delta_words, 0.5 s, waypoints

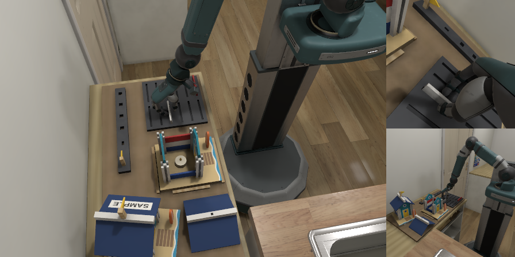R -79 832 633, 19 98 2, -97 19 -17, 13, tips 15 33 124, 21 61 126, 4 61 125. Base. Camera 1741, 0 83 56, 100 -1 0

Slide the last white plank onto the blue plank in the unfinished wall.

R down 4 tipaway 0 close 8t500504500i500495500m500496500 B500500500
